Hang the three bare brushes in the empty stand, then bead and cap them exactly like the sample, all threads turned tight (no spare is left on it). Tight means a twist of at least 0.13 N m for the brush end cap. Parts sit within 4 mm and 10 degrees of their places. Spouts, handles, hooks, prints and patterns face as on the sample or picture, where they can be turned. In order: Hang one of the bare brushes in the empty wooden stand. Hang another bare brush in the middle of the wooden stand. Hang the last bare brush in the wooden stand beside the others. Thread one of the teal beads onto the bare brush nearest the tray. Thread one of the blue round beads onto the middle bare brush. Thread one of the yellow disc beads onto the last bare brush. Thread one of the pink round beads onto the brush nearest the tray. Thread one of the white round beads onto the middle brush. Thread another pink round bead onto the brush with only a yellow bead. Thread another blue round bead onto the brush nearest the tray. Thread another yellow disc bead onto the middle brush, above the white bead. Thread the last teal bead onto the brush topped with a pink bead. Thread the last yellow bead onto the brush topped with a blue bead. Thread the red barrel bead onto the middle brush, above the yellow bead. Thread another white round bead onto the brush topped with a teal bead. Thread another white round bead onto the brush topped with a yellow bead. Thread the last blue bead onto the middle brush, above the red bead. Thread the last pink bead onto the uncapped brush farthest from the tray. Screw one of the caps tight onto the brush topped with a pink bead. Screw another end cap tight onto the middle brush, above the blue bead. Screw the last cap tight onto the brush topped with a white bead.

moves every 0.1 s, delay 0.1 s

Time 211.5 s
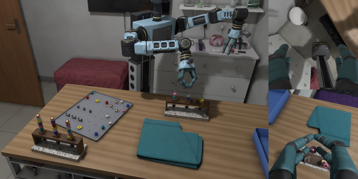C531 R577646501505576435400499492000t519495630i519509630m481515631r481484631e501611547 L656630584500600500422500438112t519566631i519434631m481434631r481566631e646595658

R552501514499499499500
R536504510i500496499
R520504506
hold
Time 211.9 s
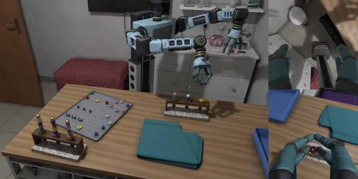C531 R594646505505575435400499491000t519495630i519509630m481515631r481484631e515610549 L656630585500600500422500438112t519566631i519434631m481434631r481566631e646595658

hold
R500500501
hold
hold
hold
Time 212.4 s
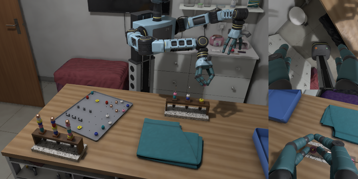C531 R595646505506575434400500491000t519495630i519508630m481515631r481484631e516611550 L656630585500600500422500438112t519566631i519434631m481434631r481566631e646595658

hold
R497500500
hold
hold
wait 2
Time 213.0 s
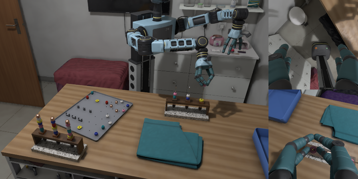C531 R595646505506575434400500491000t519495630i519508630m481515631r481484631e515611549 L656630585500600500422500438112t519566631i519434631m481434631r481566631e646595658

R498503501
R498508501
R498513501
R498517501
R499524501
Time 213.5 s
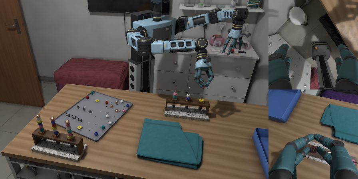C531 R594650505506575434400500491000t519495630i519508630m481515631r481484631e515612549 L656630585500600500422500438112t519566631i519434631m481434631r481566631e646595658

R499532501
R499539502
R499541501t500502499
R499535502
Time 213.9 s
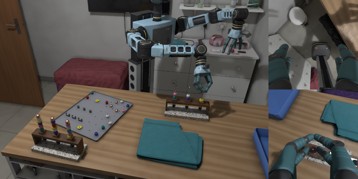C531 R594661505506575434400500491000t519495630i519508630m481515631r481484631e515617549 L656630585500600500422500438112t519566631i519434631m481434631r481566631e646595658

R499527501i500497498
R498517502
hold
Ri500497499
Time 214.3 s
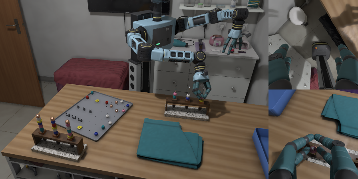C531 R594668505506575434400500491000t519495630i519509630m481515631r481484631e515620549 L656630585500600500422500438112t519566631i519434631m481434631r481566631e646595658

R499500501
hold
hold
hold
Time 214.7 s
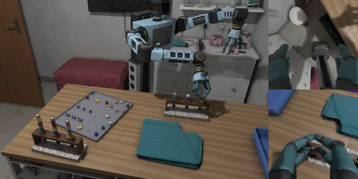C531 R594668505506575434400500491000t519495630i519509630m481515631r481484631e515620549 L656630585500600500422500438112t519566631i519434631m481434631r481566631e646595658

hold
hold
hold
hold
hold
hold
hold
hold
hold
hold
hold
hold
hold
hold
hold
hold
hold
hold
hold
Ri500496499
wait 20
Rt500501500i500498499
R499499501500499500500t500495500i500503500m500499499r500502499
Rt500487501i500510501m500504500r500497500
R499499501500500500500t500483501i500514501m500506500r500494500
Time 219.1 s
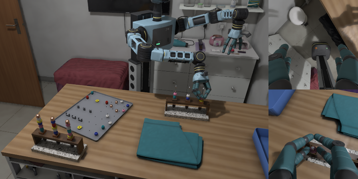C531 R594668505506575434400500491001t519493631i519510630m481516631r481484631e515620549 L656630585500600500422500438112t519566631i519434631m481434631r481566631e646595658

Rt500487500m500506500r500494500
R499499502500500500500i500506500m500504500r500496500
R499498508t500498500m500501500
R498497517
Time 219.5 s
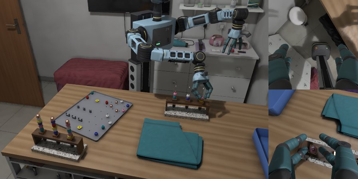C531 R594668505506575434400500490028t519478631i519522631m481522631r481478631e515620549 L656630585500600500422500438112t519566631i519434631m481434631r481566631e646595658

R495495533t500501500
R489493546500501500500
R471494551500503500500
R450496547501505500500e465495495
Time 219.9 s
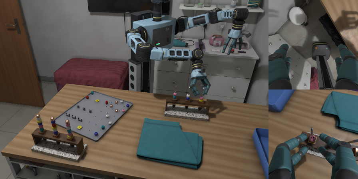C531 R591666517506575434400500491028t519478631i519522631m481521631r481478631e511619548 L656630585500600500422500438112t519566631i519434631m481434631r481566631e646595658

R430498537501506500500
R418499527501507501500
R412501517502507501500
R410502507502507501500
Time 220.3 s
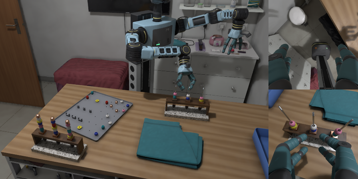C531 R569666527503575434400501497028t519478631i519522631m481521631r481478631e493618547 L656630585500600500422500438112t519566631i519434631m481434631r481566631e646595658

R410504495501508501500
R411506484501508501500
R415507472501508501500
R418509463501507501500
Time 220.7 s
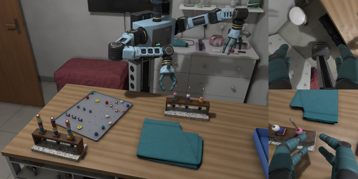C531 R545667524499576435400501503028t519478631i519522631m481521631r481478631e473619551 L656630585500600500422500438112t519566631i519434631m481434631r481566631e646595658

R421509456500507501500
R423510453500507501500
R424510452500507501500
R424510451499507501500
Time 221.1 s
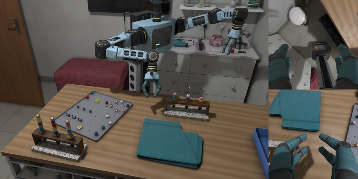C531 R520671510494577436401500511028t519478631i519522631m481521631r481478631e452621563 L656630585500600500422500438112t519566631i519434631m481434631r481566631e646595658

R424510451499507501500
R424509451499507501500
R424509451499507500500
R425509451499507500500
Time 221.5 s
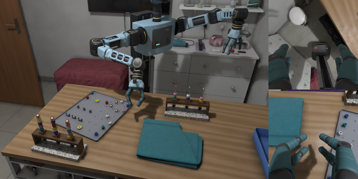C531 R494674492488577437402500519028t519478631i519522631m481521631r481478631e441621575 L656630584500600500422500438112t519566631i519434631m481434631r481566631e646595658

R425509452499506500500
R425509451498506501500
R425509451498506501500
R426510452498507501500
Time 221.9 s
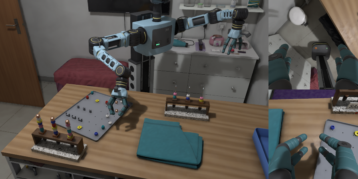C531 R473677478484577438403500524028t519478631i519522631m481521631r481478631e440620576 L656630584500600500422500438112t519566631i519434631m481434631r481566631e646595658

R433516456498506500500
R442521462498505500500
R460524474
R477523485
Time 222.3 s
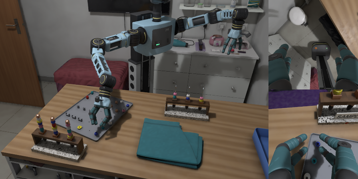C531 R451684464480576438405500531028t519478631i519522631m481521631r481478631e445621570 L656630584500600500422500438112t519566631i519434631m481434631r481566631e646595658

R491516494499502501500
hold
hold
R500500501500500500500
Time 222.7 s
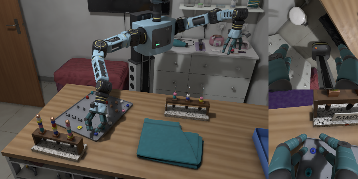C531 R448688462479575438405500532028t519478631i519522631m481521631r481478631e447622568 L656630584500600500422500438112t519566631i519434631m481434631r481566631e646595658

hold
hold
hold
R502505503
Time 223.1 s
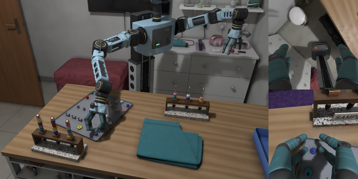C531 R448688462479575438405500532028t519478631i519522631m481521631r481478631e447622568 L656630584500600500422500438112t519566631i519434631m481434631r481566631e646595658

R502512504
R502517504
R501518503
R501513502
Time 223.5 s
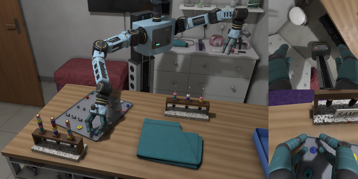C531 R449693462479576438405500532028t519478631i519522631m481521631r481478631e448623567 L656630584500600500422500438112t519566631i519434631m481434631r481566631e646595658

hold
hold
hold
hold
hold
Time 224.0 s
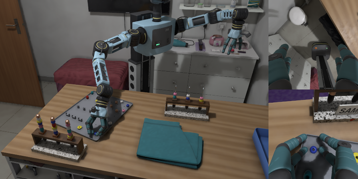C531 R449695462479575438405500532028t519478631i519522631m481521631r481478631e448624567 L656630584500600500422500438112t519566631i519434631m481434631r481566631e646595658

hold
R501499502
hold
Rr500501500
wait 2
Rt500505500i500494500m500495500r500505500
R500498501
Rt500505500m500495500r500505500
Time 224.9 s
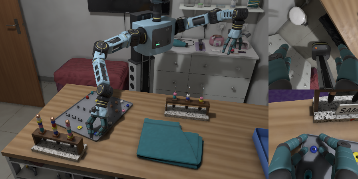C531 R449695462479576438405500532020t519482631i519518631m481519631r481481631e448624567 L656630584500600500422500438112t519566631i519434631m481434631r481566631e646595658

R500498501t500505500i500494500m500495500r500505500
Rt500505500i500494500m500495500r500505500
Rt500505500i500494500m500499500r500499500
Rt500505500i500494500r500499500
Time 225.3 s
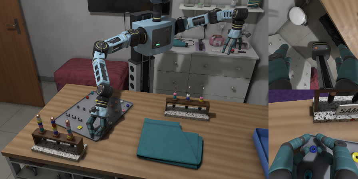C531 R449695462479576438405500532010t519487631i519513631m481516632r481483632e448624567 L656630584500600500422500438112t519566631i519434631m481434631r481566631e646595658

Rt500505500i500494500m500500499
Rt500505500i500494500
R501498502t500505500
R501492502t500501499i500496498m500495498r500506498
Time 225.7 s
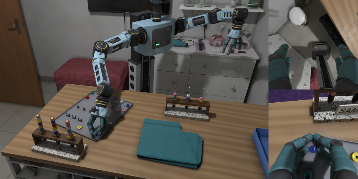C531 R449695462479576438405500532000t519493631i519507632m481517631r481482632e448624567 L656630584500600500422500438112t519566631i519434631m481434631r481566631e646595658

R502484503t500504497i500492495m500489496r500511496
R511475506500498500500t500501498i500496497m500494498r500506498
R523469512501496500500
R541466520501492500500m500495499
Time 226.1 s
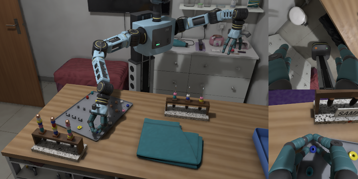C531 R452689464480576438405500530000t519493630i519506630m481515631r481484631e446622569 L656630584500600500422500438112t519566631i519434631m481434631r481566631e646595658

R556465526502489500500
R566465531502487499500
R571466534502487499500
R573466535502486499500
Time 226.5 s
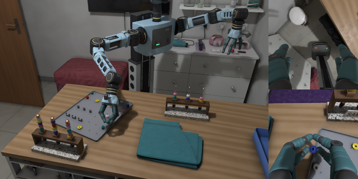C531 R470678472488577437402500519000t519493630i519506630m481515631r481484631e442620573 L656630585500600500422500438112t519566631i519434631m481434631r481566631e646595658

R574466535502486500500
R574466535502486500500
R575466536501486500500
R575466536501486499500
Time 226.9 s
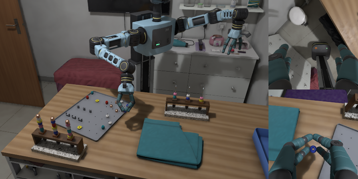C531 R493668483497578437400499504000t519492630i519506630m481515631r481484631e443619573 L656630584500600500422500438112t519566631i519434631m481434631r481566631e646595658

R575467536500486499500
R575467536500486499500
R575467536500485499500
R575466535500485499500
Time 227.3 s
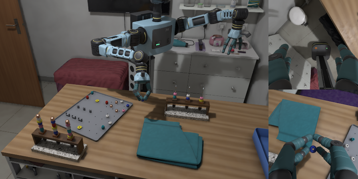C531 R513659492505578437400500491000t519492630i519506630m481515631r481484631e446619569 L656630584500600500422500438112t519566631i519434631m481434631r481566631e646595658

R574466535499486499500e533497470 Le499499499
R574467535498486499500
R573469535498486500500
R568478533498487500500
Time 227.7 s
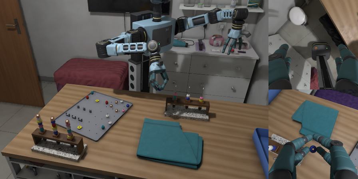C531 R540648504516577438403500475000t519492630i519506630m481515631r481484631e458619559 L656630584500600500422500438112t519566631i519434631m481434631r481566631e646595658

R560488530498488500500
R546497523498491499500
R532502517499494499500
R519503511499496499500
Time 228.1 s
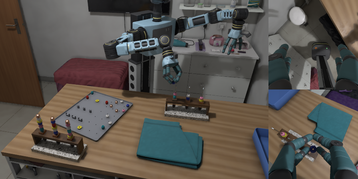C531 R555645511522576439406499465000t519492630i519506630m481515631r481484631e467618553 L656630585500600500422500438112t519566631i519434631m481434631r481566631e646595658

hold
hold
hold
hold
hold
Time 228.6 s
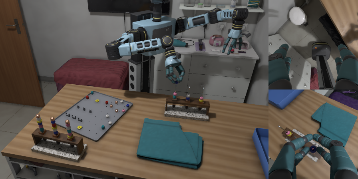C531 R559646513525575439407500463000t519492630i519506630m481515631r481484631e470618552 L656630585500600500422500438112t519566631i519434631m481434631r481566631e646595658

R498503501
R498508501
R498513502
R498517502
R499524502
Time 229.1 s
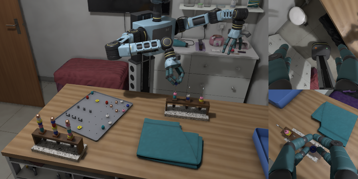C531 R558650513524575439407500463000t519492630i519506630m481515631r481484631e469619552 L656630585500600500422500438112t519566631i519434631m481434631r481566631e646595658

R500530501
R500531501
R500525501
R499516502
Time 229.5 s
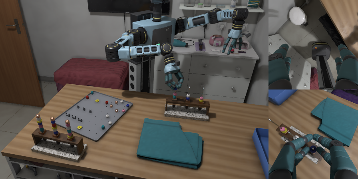C531 R558658513524575439407500463000t519492630i519506630m481515631r481484631e469621553 L656630585500600500422500438112t519566631i519434631m481434631r481566631e646595658

hold
hold
hold
R500500501
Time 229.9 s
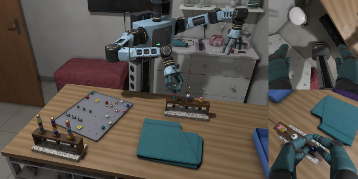C531 R558661513525575439407500463000t519492630i519506630m481515631r481484631e468623553 L656630585500600500422500438112t519566631i519434631m481434631r481566631e646595658

hold
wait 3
Rt500501500i500499499m500496499r500504499
Rt500494500i500506500m500500499r500500499
Rt500487501i500514501m500506500r500495500
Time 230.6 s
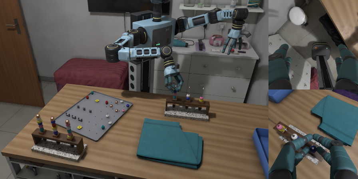C531 R558661513525575439407500463000t519491630i519507630m481516631r481483631e468623553 L656630585500600500422500438112t519566631i519434631m481434631r481566631e646595658

Rt500486501i500516501m500507500r500494500
Rm500507500r500494500
R499499502m500504500r500497500
R497498508t500498500
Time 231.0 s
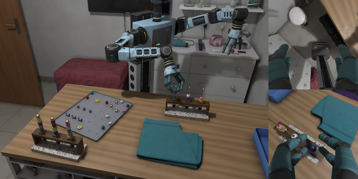C531 R558661513525575439407500463028t519478631i519522631m481523631r481477631e468623553 L656630585500600500422500438112t519566631i519434631m481434631r481566631e646595658

R493497516
R484495527501502500500
R472495532502505501500
R455499520505512502500
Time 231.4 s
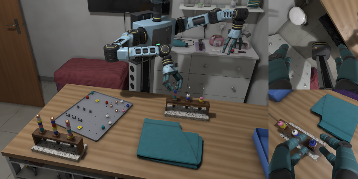C531 R555660518524575439407500463030t519477631i519523631m481523631r481477631e466622554 L656630584500600500422500438112t519566631i519434631m481434631r481566631e646595658

R439505501507520504500
R427509484508526505500
R420512475508529506500
R417513472507531506500
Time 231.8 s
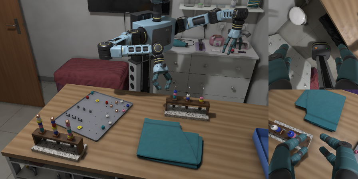C531 R534662517507581441401498486030t519477631i519523631m481523631r481477631e455621561 L656630585500600500422500438112t519566631i519434631m481434631r481566631e646595658

R416513472505531507500
R416513472503531508500
R415513471500531508500
R415514471498531509500
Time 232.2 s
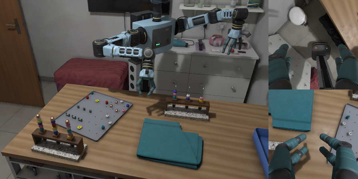C531 R508666508483583447402491519030t519477631i519523631m481523631r481477631e447620568 L656630585500600500422500438112t519566631i519434631m481434631r481566631e646595658

R415514471496531509500
R415514471494530510500
R415514471492530510500
R415514472490529511500
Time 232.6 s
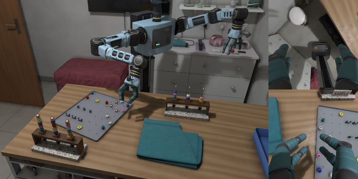C531 R481671498459578453414484549030t519477631i519523631m481523631r481477631e444619571 L656630584500600500422500438112t519566631i519434631m481434631r481566631e646595658

R415514472488529511500
R416514472485528512500
R416514471483528512500
R416514471481528513500
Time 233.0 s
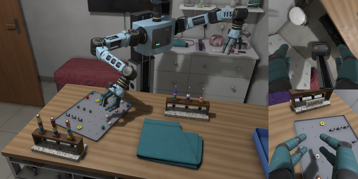C531 R455676489437566459435485575030t519477631i519523631m481523631r481477631e445620571 L656630584500600500422500438112t519566631i519434631m481434631r481566631e646595658

R417515472480528513500
R425520475480525512500
R437525480482521511500e527518475
R457526487487514508500
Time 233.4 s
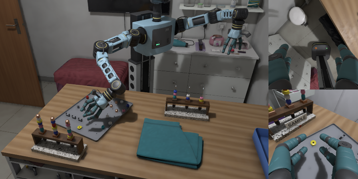C531 R430682480419550468461495592030t519477631i519523631m481523631r481477631e451625565 L656630584500600500422500438112t519566631i519434631m481434631r481566631e646595658

R475522492491508506500
R489514497
hold
hold
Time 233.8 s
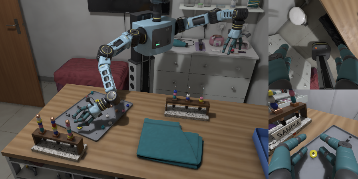C531 R424688478415544471468500595030t519477631i519523631m481523631r481477631e456628561 L656630584500600500422500438112t519566631i519434631m481434631r481566631e646595658

R499500501
hold
hold
R501505502
R501512502
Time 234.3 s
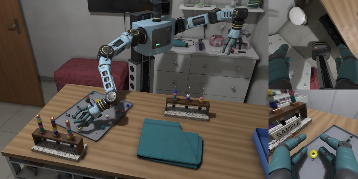C531 R424688478415543471467500595030t519477631i519523631m481523631r481477631e456628561 L656630584500600500422500438112t519566631i519434631m481434631r481566631e646595658

R501517502
R501518501
R501513501
R501507502500500499500
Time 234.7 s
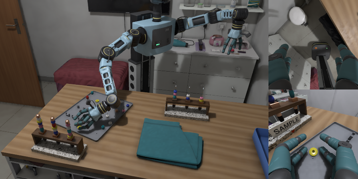C531 R424693478415543471467500595030t519477631i519523631m481523631r481477631e458630559 L656630584500600500422500438112t519566631i519434631m481434631r481566631e646595658

R500502502
hold
hold
hold
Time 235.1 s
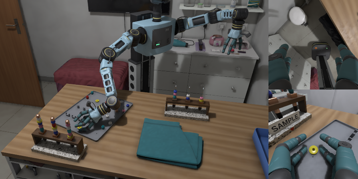C531 R424695478415544471468500595030t519477631i519523631m481523631r481477631e459631559 L656630585500600500422500438112t519566631i519434631m481434631r481566631e646595658

Rt500505500i500495500m500495500r500505500
hold
Rt500505500i500495500
Rt500505500i500495500m500495500r500505500
Rt500505500i500495500m500495500r500506500
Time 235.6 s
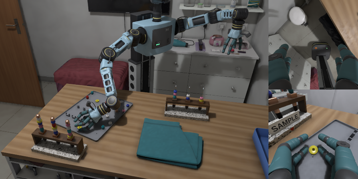C531 R424695478415544471467500595021t519481631i519519631m481520631r481479631e459631559 L656630585500600500422500438112t519566631i519434631m481434631r481566631e646595658

Rt500505500i500495500m500495500
Rt500505500i500495500m500499500r500502499
Rt500505500i500495500
Rt500505500i500495500
